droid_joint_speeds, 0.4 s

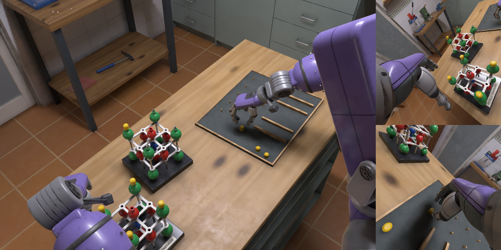R joints 78 97 -82 110 60 -27 34, 417 -454 59, 4 0 -100, 100 -2 4, 27, tips 15 26 124, 24 68 125, 6 68 125, -10 40 66. L joints 102 25 -44 61 75 -86 -24, 645 132 277, 0 0 -100, -62 79 0, 96, tips 15 12 123, 21 -106 124, 4 -106 125, -13 -107 122. Torso joints 459. Base. Camera 246 419 978, 28 -63 -73, -93 -35 -6

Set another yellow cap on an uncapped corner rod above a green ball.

[-0.09, -0.12, -0.12, -0.12, -0.32, 0.16, 0.28, 0.72, 0.000, 0.000, 0.000, 0.000, 0.000, 0.000, 0.000, 0.000, 0.000, 0.000, 0.000, 0.000, 0.00, 0.00, 0.00, 0.00, 0.00, 0.00, 0.00, 0.00, 0.000, 0.000, 0.000, 0.000, 0.000, 0.000, 0.000, 0.000, 0.000, 0.000, 0.000, 0.000, 0.000, 0.000, 0.000, 0.000]
